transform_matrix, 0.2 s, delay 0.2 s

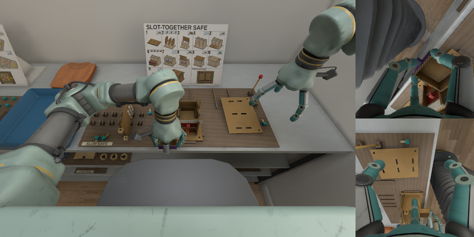R 422 -335 198, 0 0 -100, -86 50 0, 134, tips 0 -75 147, 65 37 147, -65 37 147. L 293 35 98, -22 2 -98, 49 87 -9, 44, tips 0 46 147, 1 0 144, -38 -23 146. Base. Head 0 54. Camera 98 -2 560, 58 0 -82, 0 -100 0
right matrix: -0.504 -0.864 0.001 0.422 -0.864 0.504 0.000 -0.335 0.000 -0.001 -1.000 0.198; gripper: 0.134; thumb: 0.000 -0.075 0.147; index: 0.065 0.037 0.147; middle: -0.065 0.037 0.147
left matrix: -0.843 0.490 -0.220 0.293 0.498 0.867 0.024 0.035 0.202 -0.089 -0.975 0.098; gripper: 0.044; thumb: 0.000 0.046 0.147; index: 0.001 0.000 0.144; middle: -0.038 -0.023 0.146
base: 0.000 0.000 0.000
head: -0.001 0.951

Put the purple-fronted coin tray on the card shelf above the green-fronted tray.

right thumb: 0.000 -0.076 0.146; index: 0.065 0.038 0.147
left matrix: -0.856 0.492 -0.160 0.326 0.495 0.869 0.025 0.035 0.152 -0.058 -0.987 0.095; gripper: 0.030; thumb: 0.000 0.036 0.145; index: 0.000 0.000 0.144; middle: -0.028 -0.011 0.143
